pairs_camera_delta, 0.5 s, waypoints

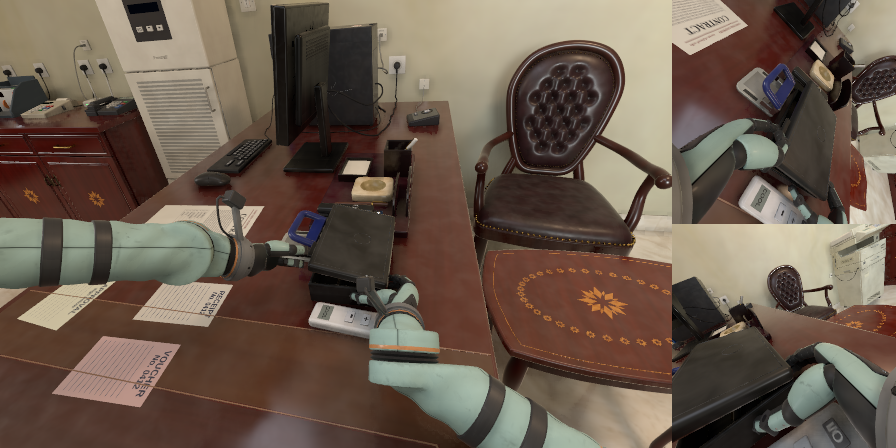R 67 110 566, -50 -2 87, 85 -23 48, 68, tips 12 -1 105, 18 80 106, 3 79 105. L -33 59 539, 99 13 11, 13 -14 -98, 0, tips 28 -66 80, 24 -94 102, 4 -34 54. Camera 436, -8 -83 -55

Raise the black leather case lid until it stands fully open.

R: position x=+0 y=+0 z=+0 grip=-15 thumb thumb_x=+0 thumb_y=+4 thumb_z=+0 index index_x=+0 index_y=-2 index_z=+0 middle middle_x=+0 middle_y=+0 middle_z=+0 | L: position x=+2 y=-6 z=-5 rotation rx=+0.5 ry=+0.3 rz=+0.1 thumb thumb_x=+0 thumb_y=+0 thumb_z=+1 index index_x=+1 index_y=+3 index_z=+1 middle middle_x=+0 middle_y=+0 middle_z=+0
